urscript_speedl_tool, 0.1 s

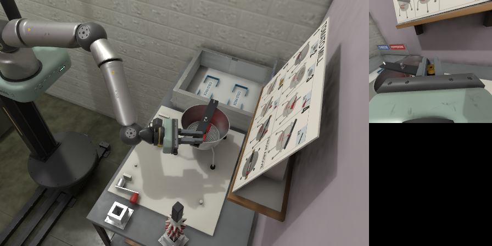R 101 724 527, 100 6 4, 3 9 -100, 16. Base. Camera 918, 6 78 63, 100 -7 0

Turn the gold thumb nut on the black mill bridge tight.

speedl(in_tool([-0.004, -0.002, 0.060, -0.03, 0.05, -0.66]), a=5)
rq_move(218)
set_base([0.000, 0.000, 0.00])
